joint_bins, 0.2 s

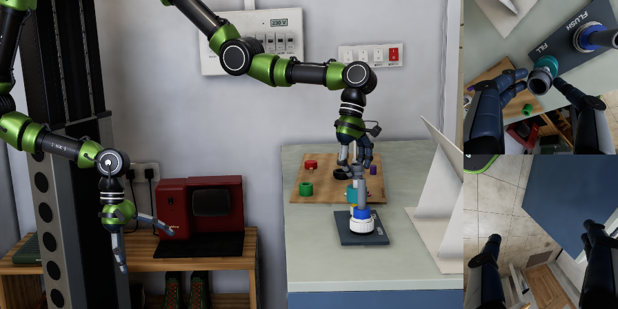R joints -25 -31 103 -17 -74 -21, 296 -145 878, 47 28 -83, 42 76 50, 126, tips 0 -75 146, 12 74 147, -12 74 147. L joints 5 40 47 25 -95 74, 686 263 1031, 4 23 -97, -20 -95 -24, 40, tips 0 28 145, 12 -28 146, -12 -29 146. Torso joints 840. Base. Camera 1333 -1200 1500, -56 79 -26, 82 57 -5

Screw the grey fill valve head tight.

128 128 128 128 128 128 255 128 128 128 128 128 128 128 128 128 128 125 133 129 136 146 79 128 128 128 128 128 128 128 128 128 128 128 128 128
